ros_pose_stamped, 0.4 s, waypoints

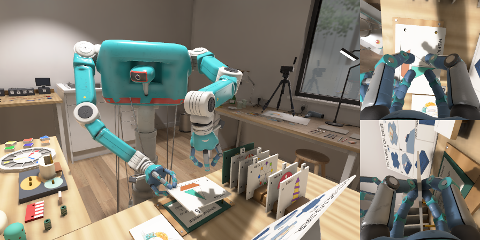R 531 71 69, 86 51 -3, -34 54 -77, 5, tips 0 -10 119, 9 0 119, 0 9 119, -10 0 119. L 538 183 160, -14 23 -96, 25 95 19, 25, tips 0 20 123, 20 0 123, 0 -19 123, -20 0 123. Base. Camera 1086 -28 477, -94 20 -29, 19 98 5
right_pose: {position: {x: 0.5307, y: 0.0713, z: 0.0690}, orientation: {x: -0.464, y: 0.546, z: -0.119, w: 0.687}}
right_gripper: {position: 0.0055}
right_thumb: {thumb_x: 0.0000, thumb_y: -0.0097, thumb_z: 0.1190}
right_index: {index_x: 0.0086, index_y: 0.0000, index_z: 0.1189}
right_middle: {middle_x: 0.0000, middle_y: 0.0092, middle_z: 0.1191}
right_ring: {ring_x: -0.0103, ring_y: 0.0000, ring_z: 0.1194}
left_pose: {position: {x: 0.5382, y: 0.1825, z: 0.1605}, orientation: {x: -0.121, y: -0.984, z: -0.105, w: 0.082}}
left_gripper: {position: 0.0255}
left_thumb: {thumb_x: 0.0000, thumb_y: 0.0195, thumb_z: 0.1232}
left_index: {index_x: 0.0197, index_y: 0.0000, index_z: 0.1234}
left_middle: {middle_x: 0.0000, middle_y: -0.0193, middle_z: 0.1228}
left_ring: {ring_x: -0.0195, ring_y: 0.0000, ring_z: 0.1233}
base: {forward: 0.0000, left: 0.0000, turn_left: 0.000}

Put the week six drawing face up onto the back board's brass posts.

right_pose: {position: {x: 0.5307, y: 0.0713, z: 0.0570}, orientation: {x: -0.464, y: 0.547, z: -0.119, w: 0.687}}
right_gripper: {position: 0.0000}
right_thumb: {thumb_x: 0.0000, thumb_y: 0.0039, thumb_z: 0.1100}
right_index: {index_x: -0.0129, index_y: 0.0000, index_z: 0.1028}
right_middle: {middle_x: 0.0000, middle_y: -0.0136, middle_z: 0.1019}
right_ring: {ring_x: 0.0136, ring_y: 0.0000, ring_z: 0.1021}
left_pose: {position: {x: 0.5385, y: 0.1832, z: 0.1595}, orientation: {x: -0.121, y: -0.984, z: -0.105, w: 0.082}}
left_thumb: {thumb_x: 0.0000, thumb_y: 0.0188, thumb_z: 0.1236}
left_index: {index_x: 0.0199, index_y: 0.0000, index_z: 0.1235}
left_middle: {middle_x: 0.0000, middle_y: -0.0187, middle_z: 0.1225}
left_ring: {ring_x: -0.0196, ring_y: 0.0000, ring_z: 0.1232}
base: {forward: 0.0002, left: 0.0000, turn_left: 0.000}
